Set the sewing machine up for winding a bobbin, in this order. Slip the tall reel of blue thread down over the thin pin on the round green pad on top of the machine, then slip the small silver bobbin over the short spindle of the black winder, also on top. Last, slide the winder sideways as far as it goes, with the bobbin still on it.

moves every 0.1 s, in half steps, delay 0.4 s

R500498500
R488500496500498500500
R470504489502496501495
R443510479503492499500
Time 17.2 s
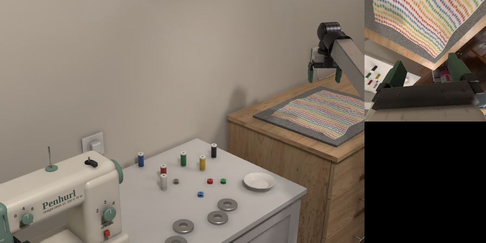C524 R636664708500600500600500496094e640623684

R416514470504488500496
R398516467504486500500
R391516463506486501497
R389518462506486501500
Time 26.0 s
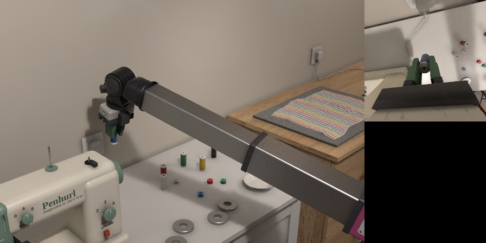C524 R444666598481596521573500568020e475626576

R471436408
R470438406
R471442404
R471444404
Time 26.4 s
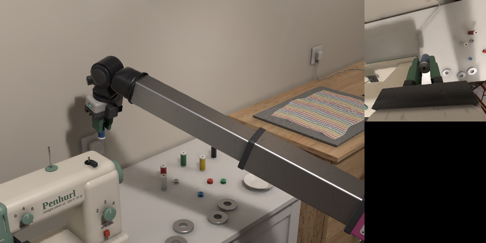C524 R438653580481596521573500568020e469614559

R471450401
R469454400
R469454400
R470456398
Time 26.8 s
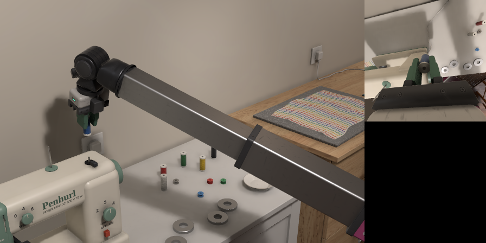C524 R432641561481596521573500568020e464603542

R470460403
R472464411
R479470433
R489476456
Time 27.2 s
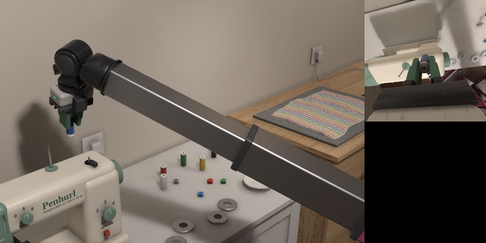C524 R426631540481596521573500568020e457594523

R495486479
hold
hold
hold
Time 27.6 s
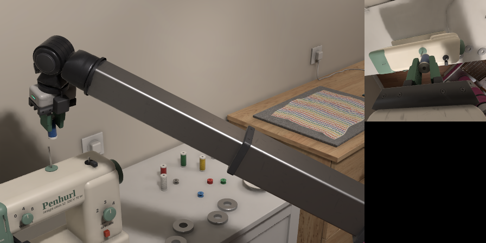C524 R420625522481596521573500568020e452588507

R504496502
hold
hold
hold
hold
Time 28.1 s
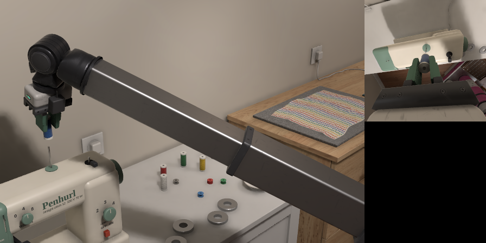C524 R419623519481596520573500568020e451587504

R500504504
R498514508
R496520512
R497518510501500498500
R499512506
R501508503
R502508501
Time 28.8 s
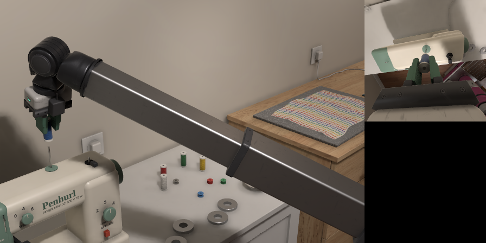C524 R418626520481596520573500568020e451588505

R502510501
R502516501
R504522502
R504534502
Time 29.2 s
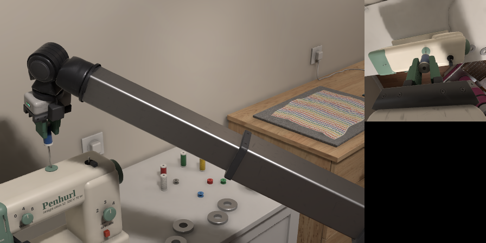C524 R418629521482596521573499568020e450591505

R502542501
R502548501
R502546501
R504536502
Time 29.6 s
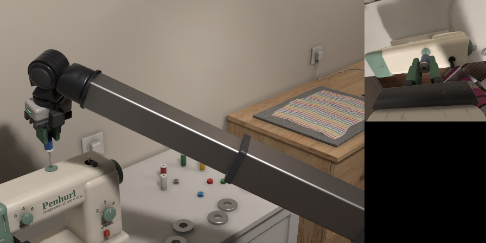C524 R418633521482596521573499568020e450595505

R504522502
hold
R502500501
hold
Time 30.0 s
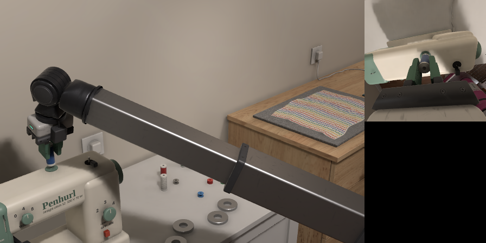C524 R418643521482596521573499568020e450604505

hold
R501500503498500499514
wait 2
R502498501
hold
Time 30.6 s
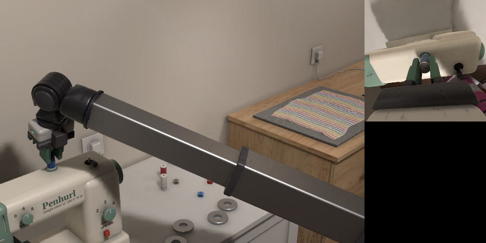C524 R418645521481596521573499568020e450607505

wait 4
R502496501
hold
hold
R502476501
R502452501
R504422505
R511410513
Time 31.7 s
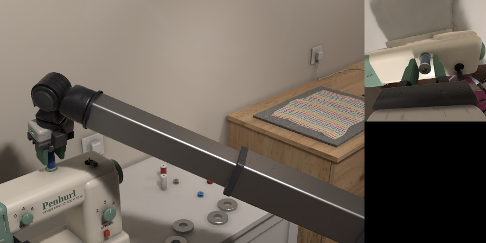C524 R418646521482596520573499568034e450607505

R534432543498500499500
R555468572495500497500
R568506590494500495500
R570524591496500495500
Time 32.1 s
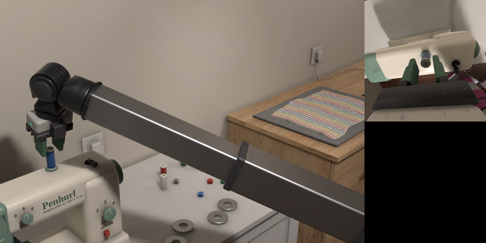C524 R418635521482596520573500568034e450596506

R570532591496500495500
R570532591496500495500
R568534590496500495500
R567538587496500495500
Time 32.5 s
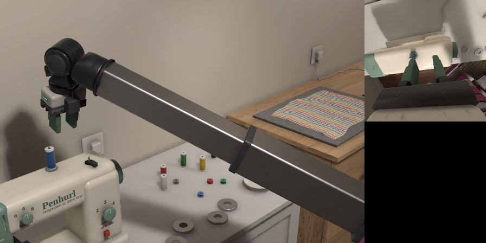C524 R427630533484597518573500568034e457593518

R566540586494500495500
R566544586494500495500
R565548583496500495500
R563554583496500495500
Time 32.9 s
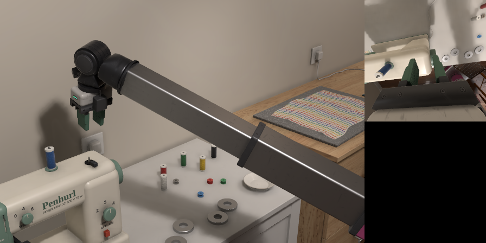C524 R440637551487598515573500568034e469599536

R561558582495500497500
R560562579495500497500
R559566574497500496500
R556568574497500496500
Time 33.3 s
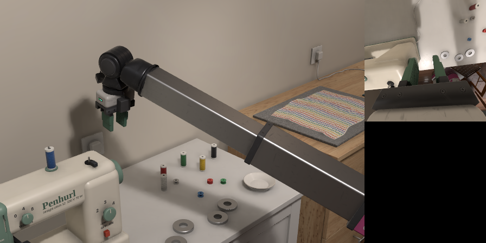C524 R453647568490599511573500568034e479608553

R556568574496500495500
R558568575496500495500
R559568574496500495500
R557568573497500496500
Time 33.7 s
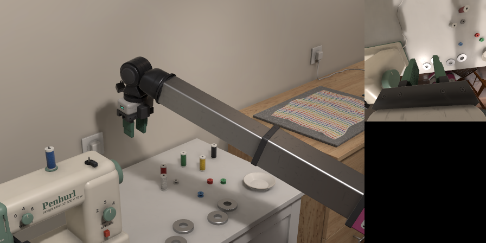C524 R465660585492599507573501568034e489620569

R557570573496500495500
R557568573
R553572571496500495500
R551574567
